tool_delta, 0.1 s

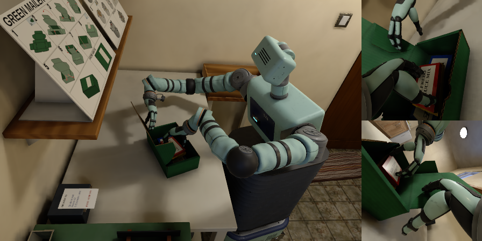R -88 721 827, -22 84 -49, 32 -41 -85, 81, tips 12 -11 103, 18 89 104, 6 89 105. L 36 762 761, -1 100 0, 99 1 -15, 58, tips 12 -4 105, 17 -75 105, 3 -75 105. Base. Camera 824, 5 64 77, 100 -8 0

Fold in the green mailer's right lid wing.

R512491490499503502500t500501500i500500500m497504500 L499500511498501500498t503497500i500500500m501497502 B500500500
